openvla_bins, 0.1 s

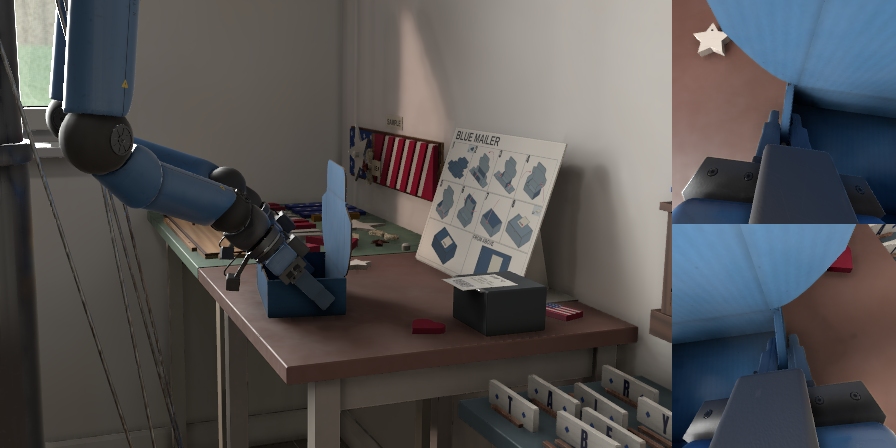R -22 128 1518, 70 68 22, 19 11 -98, 14. L -62 86 1722, 65 70 31, 17 27 -95, 15. Base. Camera 427, 0 -98 -18

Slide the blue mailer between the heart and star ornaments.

128 128 128 128 128 128 21 128 129 128 129 129 125 35 128 128 128
